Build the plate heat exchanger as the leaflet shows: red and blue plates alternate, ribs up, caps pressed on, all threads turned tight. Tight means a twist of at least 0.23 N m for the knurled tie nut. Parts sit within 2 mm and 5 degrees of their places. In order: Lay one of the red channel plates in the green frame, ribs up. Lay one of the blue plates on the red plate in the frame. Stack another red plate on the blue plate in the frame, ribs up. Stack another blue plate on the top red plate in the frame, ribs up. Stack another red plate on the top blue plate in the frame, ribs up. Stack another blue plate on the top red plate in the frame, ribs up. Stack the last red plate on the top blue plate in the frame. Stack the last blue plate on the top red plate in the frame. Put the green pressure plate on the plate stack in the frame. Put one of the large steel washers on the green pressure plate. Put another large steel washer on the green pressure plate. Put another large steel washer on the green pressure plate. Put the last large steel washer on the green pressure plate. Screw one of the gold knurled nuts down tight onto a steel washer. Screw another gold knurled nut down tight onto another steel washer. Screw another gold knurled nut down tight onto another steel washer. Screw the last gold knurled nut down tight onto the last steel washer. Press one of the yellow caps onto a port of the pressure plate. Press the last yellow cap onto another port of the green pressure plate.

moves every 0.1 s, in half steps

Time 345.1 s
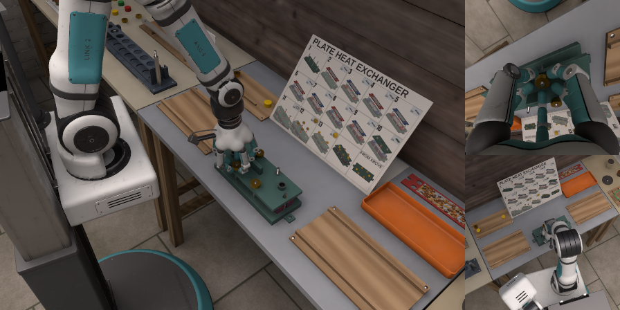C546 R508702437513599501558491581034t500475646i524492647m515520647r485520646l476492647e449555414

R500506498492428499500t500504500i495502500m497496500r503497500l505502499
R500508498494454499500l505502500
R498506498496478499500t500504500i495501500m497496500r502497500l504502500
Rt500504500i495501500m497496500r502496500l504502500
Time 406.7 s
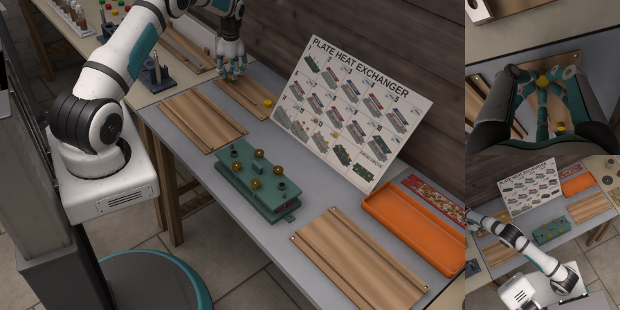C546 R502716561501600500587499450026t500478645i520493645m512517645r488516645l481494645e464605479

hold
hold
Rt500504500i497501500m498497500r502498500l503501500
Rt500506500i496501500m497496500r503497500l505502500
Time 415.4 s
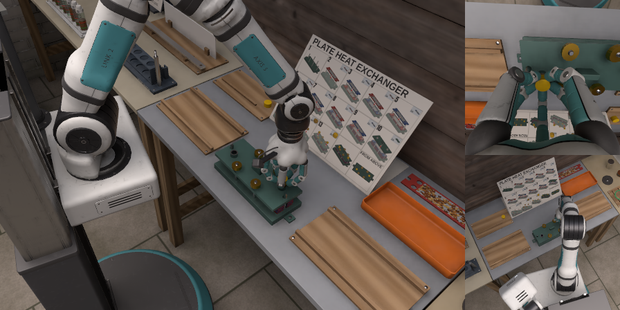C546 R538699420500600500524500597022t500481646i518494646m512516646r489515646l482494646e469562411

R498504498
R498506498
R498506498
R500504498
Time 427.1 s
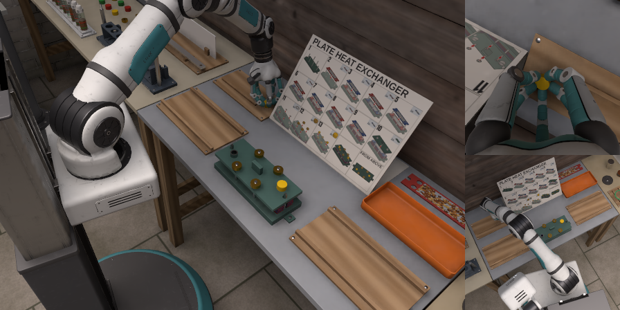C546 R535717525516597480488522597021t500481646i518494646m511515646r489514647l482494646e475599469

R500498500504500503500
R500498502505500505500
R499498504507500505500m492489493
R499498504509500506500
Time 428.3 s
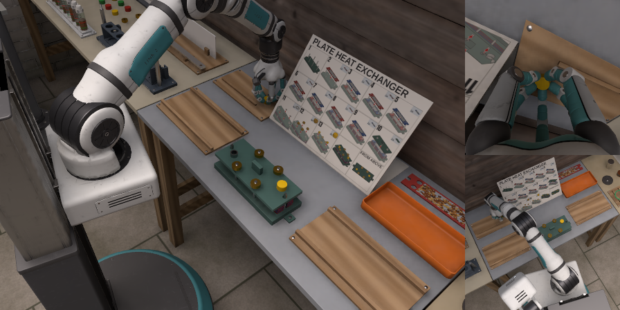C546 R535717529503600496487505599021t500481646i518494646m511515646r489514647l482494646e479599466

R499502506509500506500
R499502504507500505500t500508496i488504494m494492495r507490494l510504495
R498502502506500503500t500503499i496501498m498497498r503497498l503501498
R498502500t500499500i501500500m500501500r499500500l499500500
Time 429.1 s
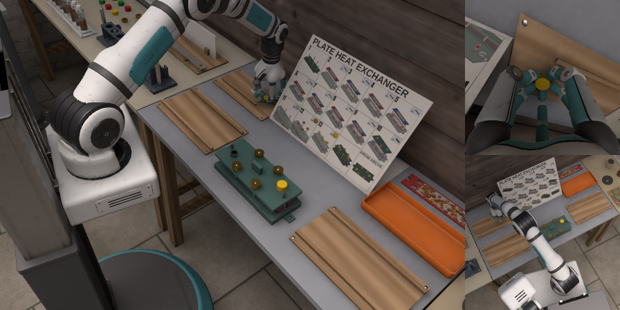C546 R535717531500600500487500599026t500479647i520493647m512517646r488516647l480494646e480598465

Rr498503499
Rr499502500
Rr498503500
Rr499502500
Rm501501501
R498500498t500502500i498501500m499499501r502497500l501500501
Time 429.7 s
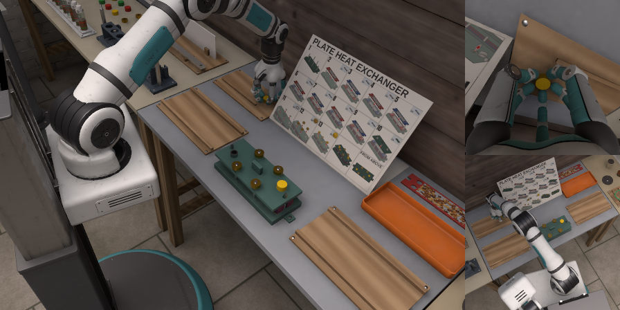C546 R535717531500600500487500599032t500476646i523493647m514519646r486520647l478493646e480598465

Rt500505500i495502500m497497500r503495500l504501500
Rm497496500l504501500
Rt500505500i494502500m496495500r504495500l505502500
Rt500500499i499500499m500499500r501499499l504501500
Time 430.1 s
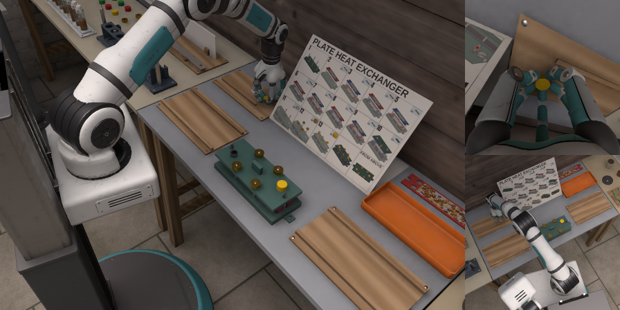C546 R535718531500600500487500599024t500480647i520494647m512517647r488516648l481494647e480599465

Rt500502499i496501498m498497498r503497498l502501499
Rt500506497i491503495m495492495r506492495l508502496
Rt500511495i485505492m491488492r509487492l512504492
Rt500511494i484505491m490487491r510486491l514505491
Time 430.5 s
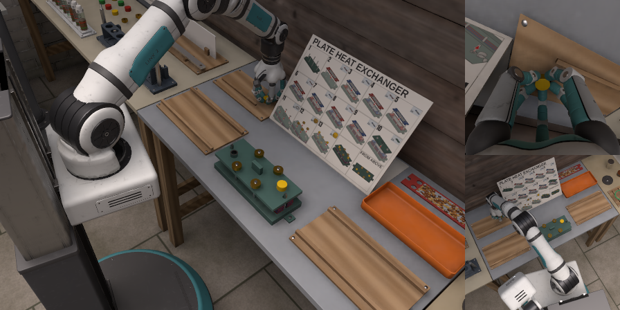C546 R535718531500600500487500599022t500481646i519494647m511515647r489515647l482494646e480599465

hold
Rl513504493
Rt500510495
hold
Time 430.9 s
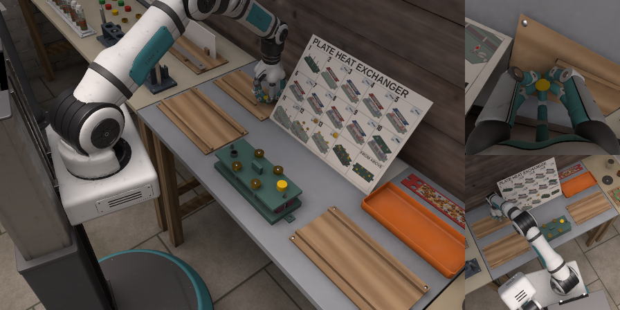C546 R535718531500600500487500599021t500481646i518494646m511515646r489515647l483494646e480599465

R500494498
R500478498
R498460498
R497442493
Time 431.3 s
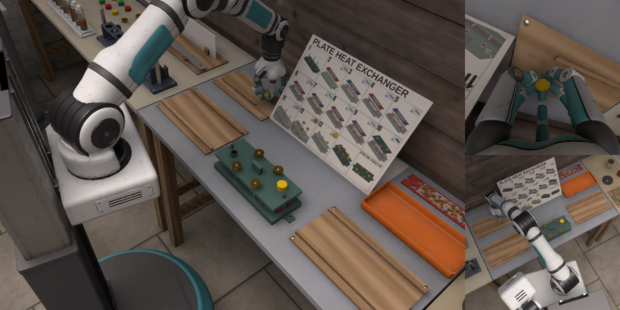C546 R535714531500600500487500599021t500481646i518494646m511515646r489515647l482494646e479596464

R496430487
R491430472500498502500
R483438455500496502500
R479452442500496500500
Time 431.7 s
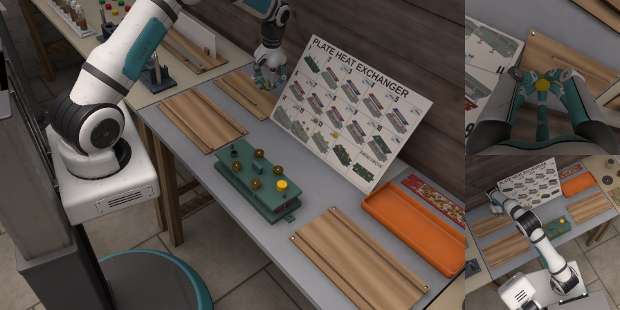C546 R533699525500600501485499599021t500481646i518494646m511515646r489515647l482494646e475585458

R475462431500494500500
R472472416498494500500
R468478403498492500500
R464486399500492502500m492487492
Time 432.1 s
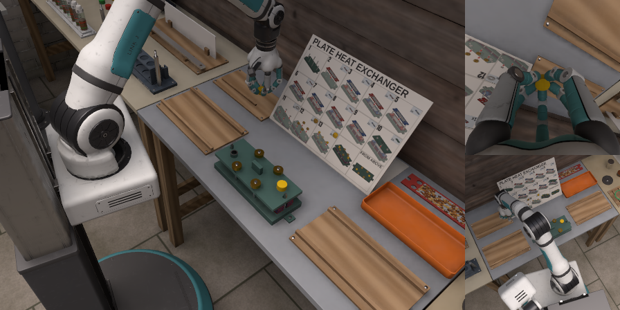C546 R527693507501600500480500598021t500481646i518494646m511515646r489515647l482494646e468572446

R463492396500492502500
R463496396498492500500
R465496395498492500500
R465498395500492502500
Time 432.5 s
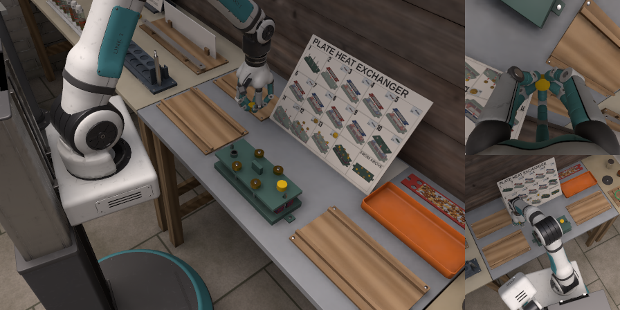C546 R519692485500600500474500597021t500481646i518494646m511515646r489515647l482494646e461563433

R463498396500492502500
R463498396498492500500
R465500397498494500500
R468508403498494500500
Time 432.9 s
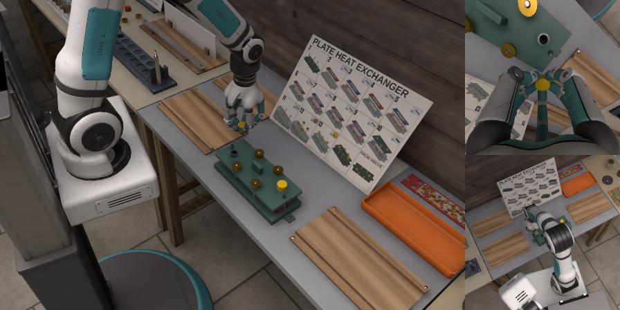C546 R511692462500600501469499595021t500481646i518494646m511515646r489515647l482494646e452557422

R470518416500494500500
R479526444500496500500
R491530472
R498520489498498502500
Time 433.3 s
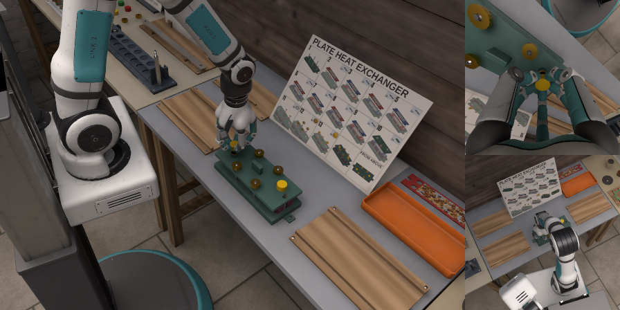C546 R506698450500600501466499594021t500481646i518494646m511515646r489515647l482494646e451556418

hold
hold
hold
R500500498
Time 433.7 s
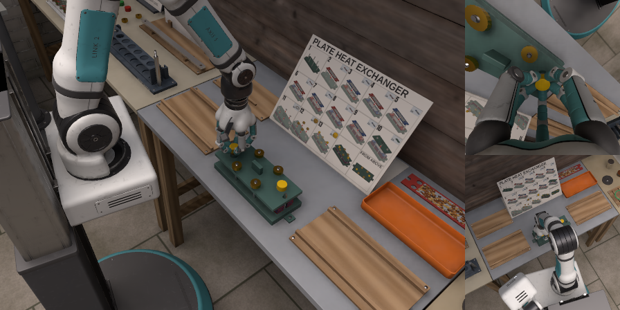C546 R506699449499600500465500594021t500481646i518494646m511515646r489515647l483494646e452556418

R500504498
R498506498
R498506500500500498500
R498506500
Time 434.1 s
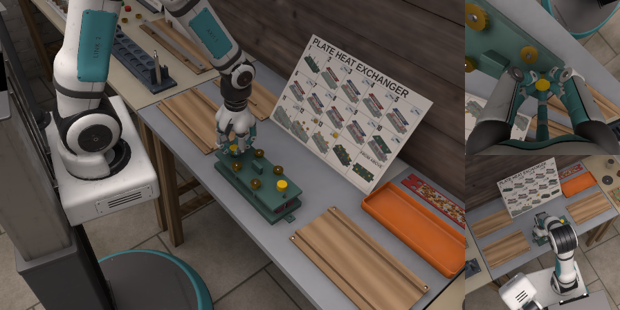C546 R506700450500600500465500594021t500481646i518494646m511515646r489515647l483494646e453556419

R500502498
R500500498
R498500498
hold
R498500498
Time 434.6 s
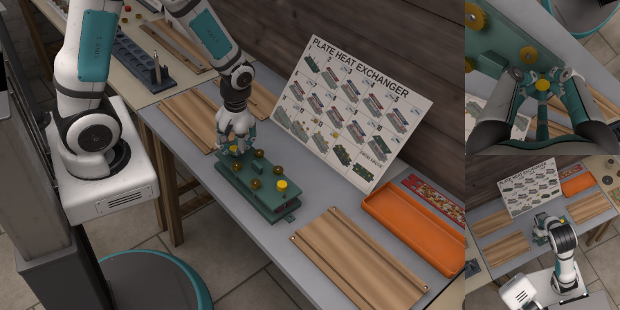C546 R506701450500600500465500594021t500481646i518494646m511515646r489515647l483494646e453557419

R499502496
hold
R501500496
R502500498
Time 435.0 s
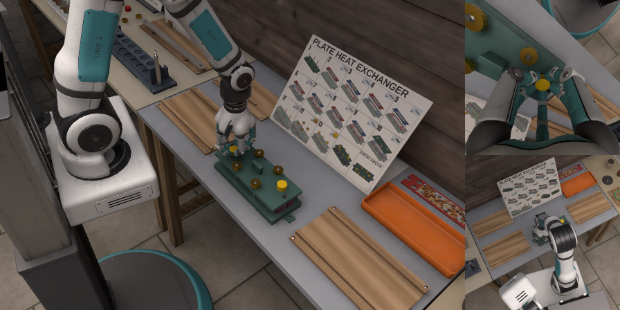C546 R506701449500600500465500594021t500481646i518494646m511515646r489515647l482494646e453557419

R500502498
R498502500
R498504500
R498506498
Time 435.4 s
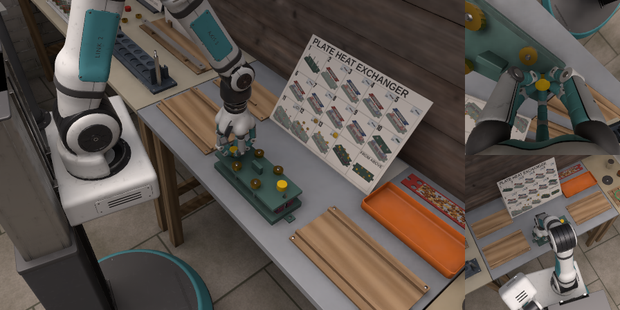C546 R506702450500600500465500594021t500481646i518494646m511515646r489515647l483494646e454557420

R500506498
R500502498
hold
hold
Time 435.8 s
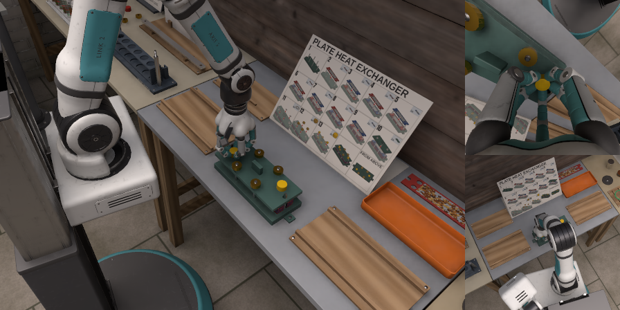C546 R506703450500600500465500594021t500481646i518494646m511515646r489515647l483494646e455557420

R498502498t500512494i483506491m490486491r510485490l515504492
R498506498i482506490r511484489l516504491
R500506498m490485490
R500506498
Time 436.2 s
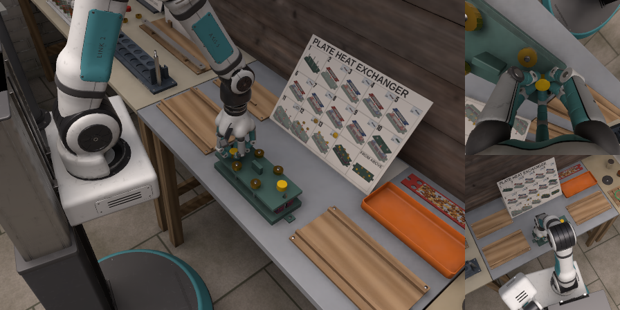C546 R506704450500600500465500594021t500481646i518495646m511515646r489514646l483494646e456557421

R498510498
R498512498
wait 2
R500504498
R500500498i482504490m491486491r511486490l515505491
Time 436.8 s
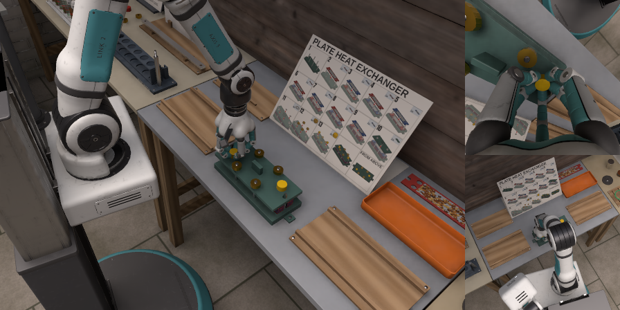C546 R506704450500600500465500594021t500481646i518495646m511515646r489514646l483493645e456558421

R500496498
R500492498
Rt501513493
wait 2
Rt500507497i490503496m495493496r506492496l508503496
R500496498t500499500i499500500m500499500r500499500l500501500
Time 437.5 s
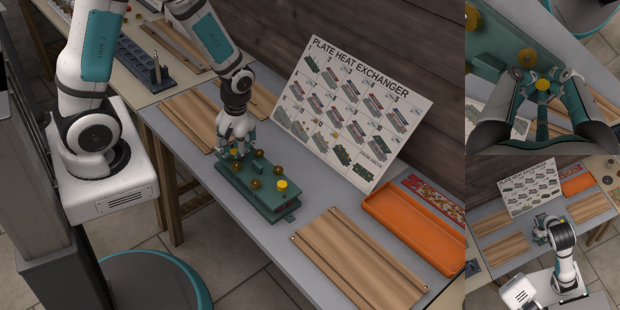C546 R506704450500600500465500594022t500481646i519494647m511515646r489514647l482493646e456558421

Ri501500500m500501500r500501500l499500500
Rm500500499r500500499
Rt500500499i500500499m500500499r500500499l499500499
Rt500499499i500500499m500500499r499501499
Rt500496500i503499499m502503500r497503500l496499500
Rt500495500i504498499m502503499
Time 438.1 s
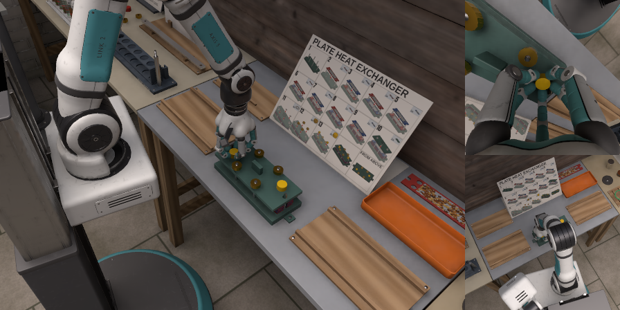C546 R506704450500600500465500594027t500478646i521493647m513517646r487516646l480493645e455557421

Rt500497500l498499500
R498490498i502499500m501502500r499502500l499500500
R498474498m501502501r499502500l498500501
R498454498t500496501i504499501m503504501r497505500l494499501
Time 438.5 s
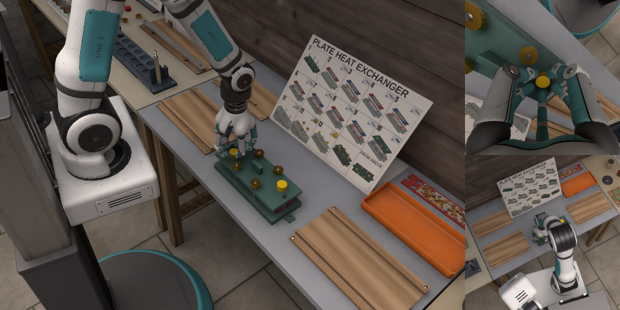C546 R506701450500600500465500594033t500475646i524492646m514520646r485519647l478492646e453557419

R499432496t500493501i507498501m505507501r495507500l491497501
R499420496t500490500i510497500m506509500r494509500l489497500
R498418498t500489500i511497500m507510500r493510500l489496500
R500432498t500489500i511497500m507510500r493510500l489496500
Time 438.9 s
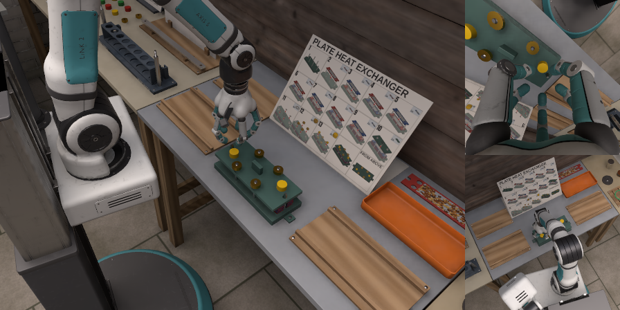C546 R506685449501600500465500594053t500465647i533489646m520528646r480528647l467489646e441553412

R500452498t500492500m505507500
R500472498
Ri502499500
Rl499500500
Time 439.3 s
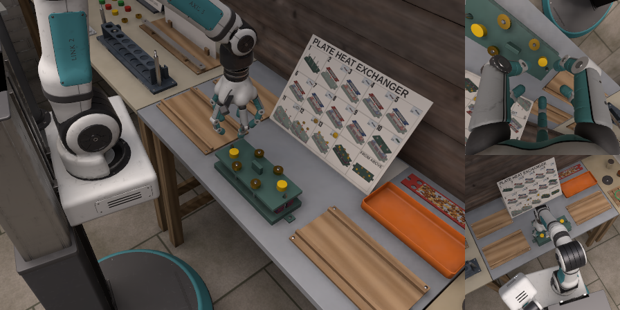C546 R506678449501600500465500594070t500457647i540487647m525535647r475534647l460487647e436552410

hold
hold
hold
hold
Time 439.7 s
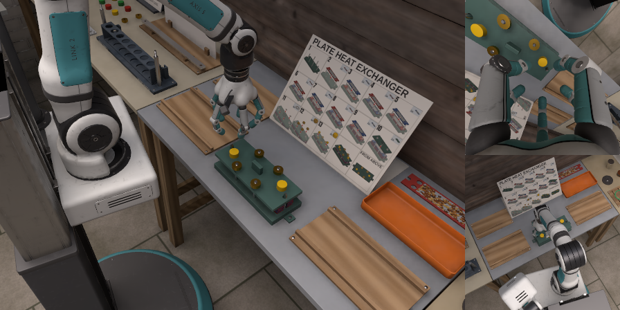C546 R506678449500600500465500594070t500457647i541487647m525535647r474535647l459487647e436553410

hold
hold
hold
hold
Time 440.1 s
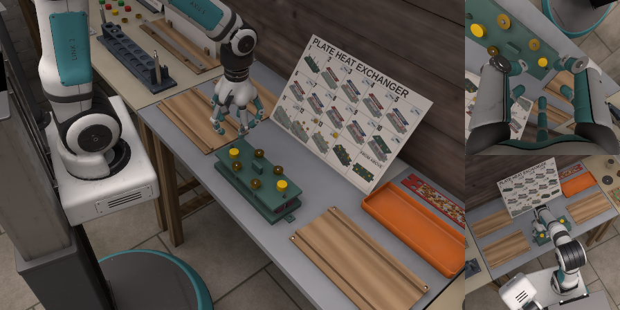C546 R506678449500600500465500594070t500457647i541487647m525535647r474535647l459487647e436553410

done
